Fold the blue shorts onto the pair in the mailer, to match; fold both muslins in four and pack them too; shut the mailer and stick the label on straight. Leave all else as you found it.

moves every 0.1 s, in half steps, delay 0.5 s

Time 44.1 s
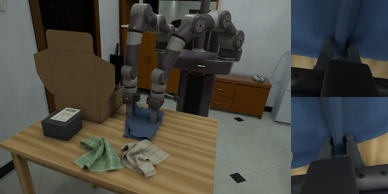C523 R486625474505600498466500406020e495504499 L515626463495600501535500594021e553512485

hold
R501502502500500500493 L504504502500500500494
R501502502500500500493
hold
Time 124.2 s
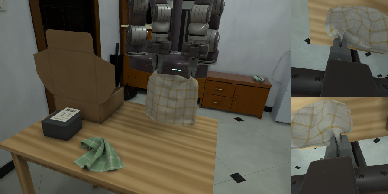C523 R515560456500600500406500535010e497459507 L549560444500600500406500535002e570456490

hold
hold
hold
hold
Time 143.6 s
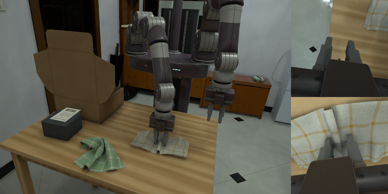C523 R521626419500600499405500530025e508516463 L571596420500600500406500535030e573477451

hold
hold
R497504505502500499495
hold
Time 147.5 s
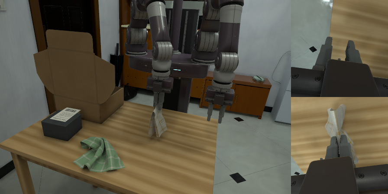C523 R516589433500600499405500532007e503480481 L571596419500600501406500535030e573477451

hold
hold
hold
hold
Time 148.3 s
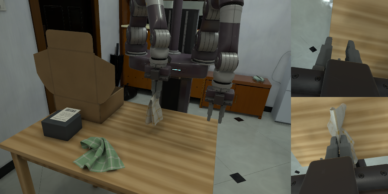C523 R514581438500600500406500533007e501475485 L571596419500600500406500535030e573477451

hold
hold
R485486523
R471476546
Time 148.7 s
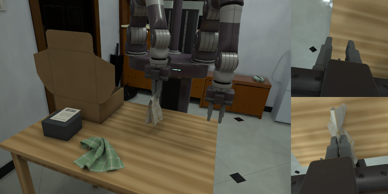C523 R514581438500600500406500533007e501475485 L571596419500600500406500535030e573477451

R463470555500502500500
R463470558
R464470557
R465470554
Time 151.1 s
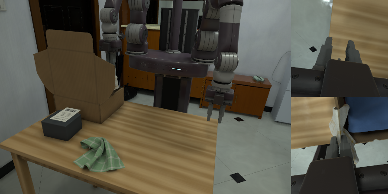C523 R456565484501600500406501535007e478455522 L571596420500600500406500535030e573477451

R425514530
R425514530
R425516530
R430516529
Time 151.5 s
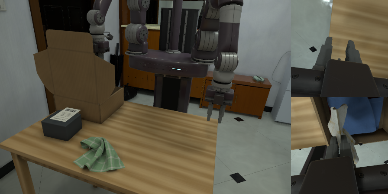C523 R440569490501600500406501535007e470458520 L571596419500600500406500535030e573477451

R455508518
hold
hold
hold
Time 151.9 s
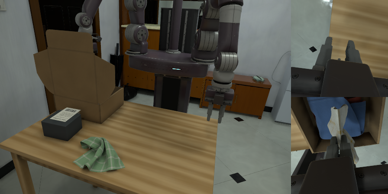C523 R426572495500600500406500535007e462460519 L571596420500600500406500535030e573477451

hold
hold
hold
hold
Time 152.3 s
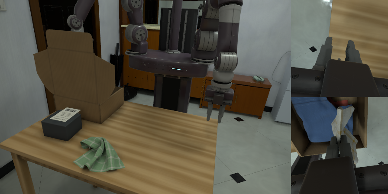C523 R416574499500600500406500535007e456463519 L571596420500600500406500535030e573477451

hold
hold
R501500502499500498500
hold
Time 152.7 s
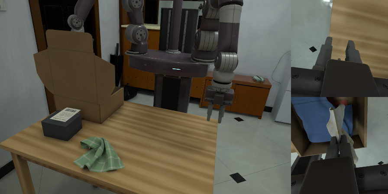C523 R416574499500600501406499535007e456463519 L571596420500600500406500535030e573477451

hold
hold
hold
hold
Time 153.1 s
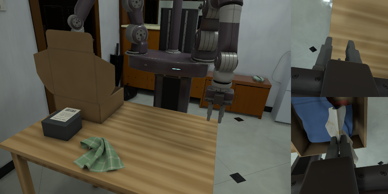C523 R417574499500600500406499535007e455463519 L571596420500600500406500535030e573477451

hold
hold
hold
hold
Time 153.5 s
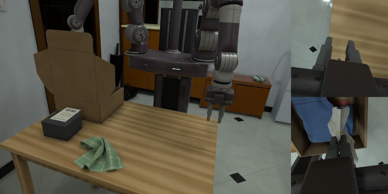C523 R416574499500600500406500535007e455463519 L571596420500600500406500535030e573477451

hold
hold
hold
hold
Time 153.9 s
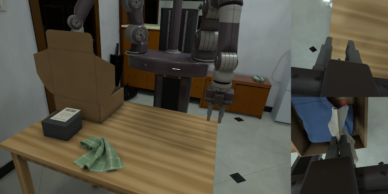C523 R416574498500600500406500535007e455463519 L571596420500600500406500535030e573477451

hold
hold
hold
R492514507500500503500
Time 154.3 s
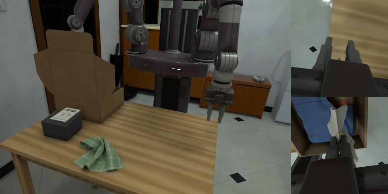C523 R416574498500600500406500535007e455463519 L571596420500600500406500535030e573477451

R484530512502500506500
R482538513502500506500
R481540511502500506500
R481538511501500507500
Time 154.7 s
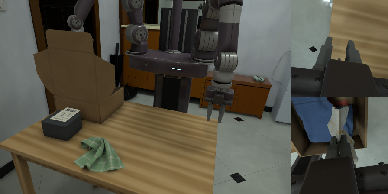C523 R416574498500600500406500535007e455463519 L571596420500600500406500535030e573477451

R484536512501500507500
R498534507502500509500
R513532500505500509500
R520530496503500510500
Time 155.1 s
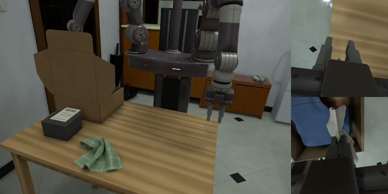C523 R412582500497600502406496535007e450467517 L571596420500600500406500535030e573477451

R522528495503500510500
R525524492502500509500
R528518492501500507500e513512484 Le501500502
R528516492502500506500
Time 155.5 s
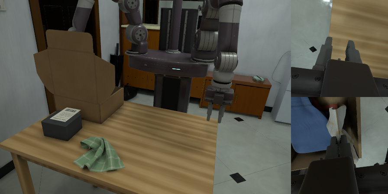C523 R411590501491600504407491535007e446472515 L571596420500600500406500535030e573477451

R528516492502500506500 Le499498496
R528516492502500506500
R529516491502500506500
R529518491502500506500
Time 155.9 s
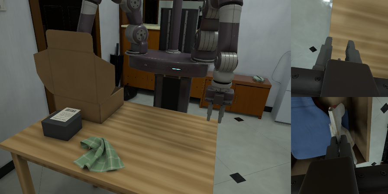C523 R415595500486599505407485534007e448475512 L571596420500600500406500535030e573477451

R529518491500500506500
R529518491500500506500
R529518491502500506500
R529518491502500506500
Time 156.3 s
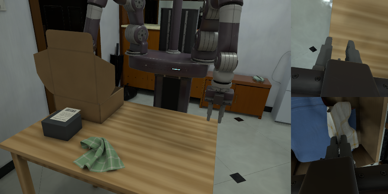C523 R422600497481598508408479534007e454479510 L571596420500600500406500535030e573477450

R529518491501500504500
R528516492501500504500
R526516493501500504500
R526516493501500504500
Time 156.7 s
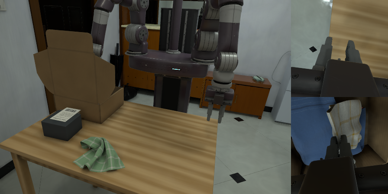C523 R428603495477597509409475534007e459483509 L571596420500600500406500535030e573477450

R526516493501500504500e514514485 Le501500502
R525516492501498504500e510514481
R523516493500498503500e510514481
R516510497e506510489
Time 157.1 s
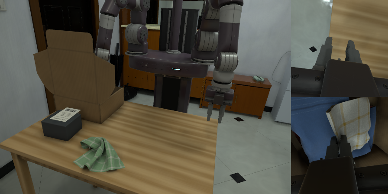C523 R434608493473596511410471533007e466489508 L571596420500600500406500535030e573477450

R506502500e500502494
hold
hold
hold
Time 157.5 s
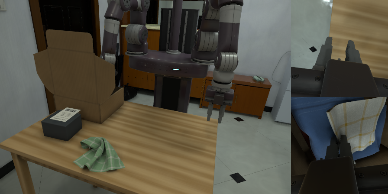C523 R440612491469594512411467532007e469492504 L571596419500600500406500535030e573477451

R507502499500500503500
R511504498501500504508
R510502499500500497500
R504500499497500490515
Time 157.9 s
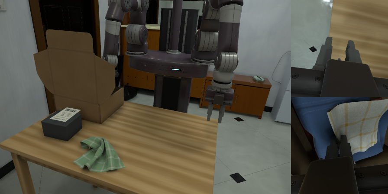C523 R440612491470595511411468533007e469492503 L571596420500600500406500535030e573477451

R501500502494500487500
R501498502494500487500
R508498501495502485500
R516498497494500484500
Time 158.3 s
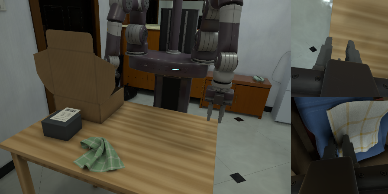C523 R442613490469594512411467533015e470493503 L571596420500600500406500535030e573477451

R517498496494500484500
R516496497494500484500
R515496495493500482500
R515496495494500484500
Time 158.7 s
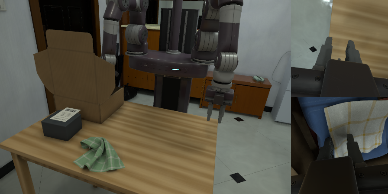C523 R443613490479597508409477534030e466490502 L571596420500600500406500535030e573477451

R509498498497500490500
hold
hold
hold
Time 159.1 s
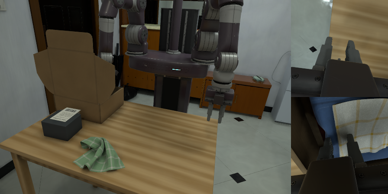C523 R446612488491600503407490534030e460487499 L571596420500600500406500535030e573477451

hold
hold
Re507502508 Le502500499
hold
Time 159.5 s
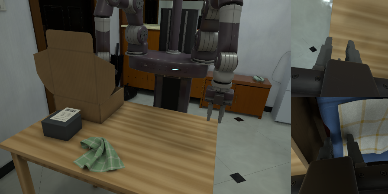C523 R447612488495600502406495534030e457486497 L571596420500600500406500535030e573477451

Re512504514 Le499500498
hold
R501496502e516504518 Le497500497
R503480503499500498500e507484515 Le499500496
R503460503498500494500e494462505 Le502500499
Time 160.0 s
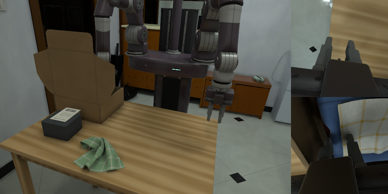C523 R447612488495600502406495535030e458487497 L571596420500600500406500535030e573477451

R501450504498500494500
R500450506498500494500
R490450516499500496500
R479452528
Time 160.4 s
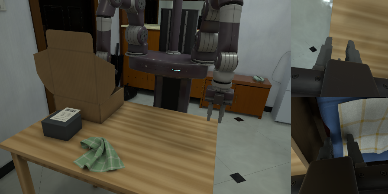C523 R447612488495600502406495535030e460487500 L571596420500600500406500535030e573476450

R473454536
R472454538
R472452538
R475454535
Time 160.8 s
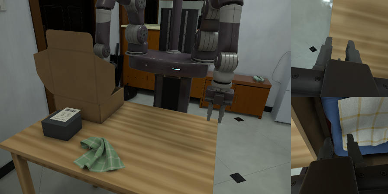C523 R447601489499600500406499535030e460476504 L571596419500600500406500535030e573476450

R482470526
hold
R498498504502500499500
hold
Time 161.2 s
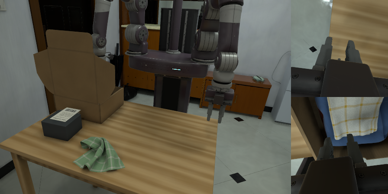C523 R441591496500600499406500534030e461468514 L571596420500600500406500535030e573476450

hold
R536490487500500500503 L482494500500492500503
R570484471500500500506 L462488496500482500506
R586482465 L455486494498480501500
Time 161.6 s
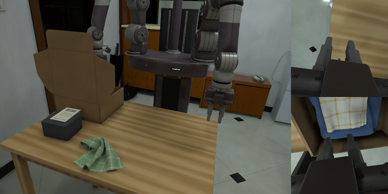C523 R439586500500600500406500535030e463466518 L571596420500600500406500535030e573477450

R586482465500500500503e547480491 L455488494498480501504e488498505
R585480467 L455488494500480500500
R586482465499500498504 L454486495500478500503
R586482465 L452486494498480501500
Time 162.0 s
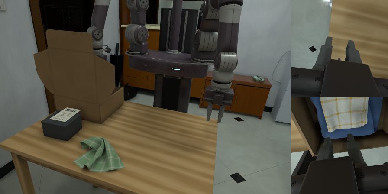C523 R443585498500600500406500535036e467464517 L568595419500600501405500531036e570476451

R586482465 L454488495500480503500
R578492459497498497500 L462494496501482502500
R572502449497496497500 L469500495500482500500
R568504444500494497500 L472504492498482501500
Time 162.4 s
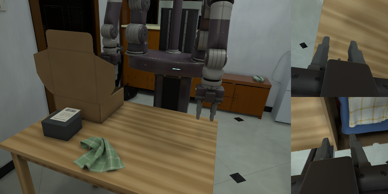C523 R461581490499600501406498535043e478461516 L558593417501600500401501516043e564476452

R567504445500494497500 L472506492498482501500
R567506445499494496500 L472504492500484500500
R568506444497494497500 L474504494501484502500
R568504447499494498500 L474504494500482503500
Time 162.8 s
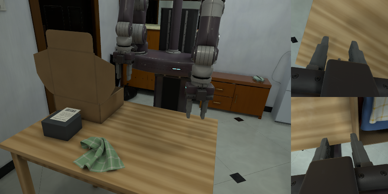C523 R477579482498600500406498534043e484460515 L550591416500600500400500503043e561476452

R563504451 L475504495498484501500
R539502469497498497500 L483500499500490500500
R516500488497498497500
L500498503
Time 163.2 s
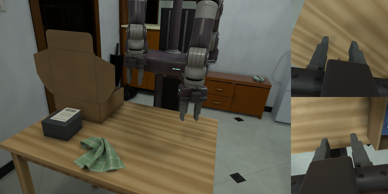C523 R491580470499600501405499530043e489463506 L544593414501600500401501489043e557478451

hold
hold
hold
L500500500
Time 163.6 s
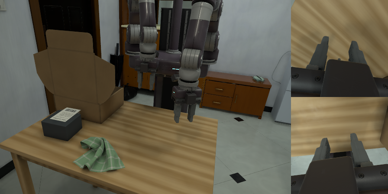C523 R503581461499600500404499527043e495466499 L539594413500600500402500479043e554480450

hold
hold
hold
B504500500
